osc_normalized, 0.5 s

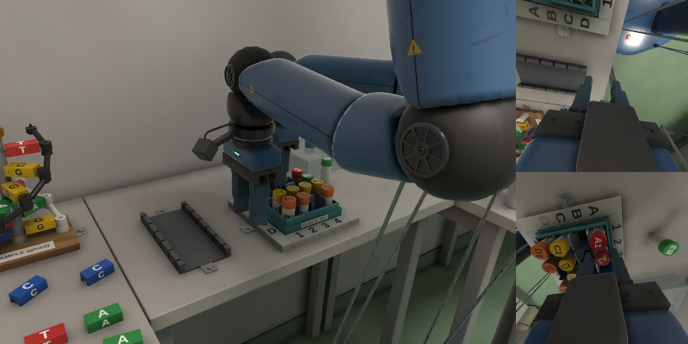R 421 52 77, 0 0 -100, 100 0 0, 33. L 268 211 113, 0 0 -100, -100 0 0, 38. Base. Camera -217 525 452, 75 -51 -42, -55 -84 3

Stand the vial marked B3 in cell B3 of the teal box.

[0.037, 0.000, 0.097, 0.000, 0.000, 0.000, -0.60, 0.000, 0.000, 0.000, 0.000, 0.000, 0.000, 0.20, 0.000, 0.000, 0.000]
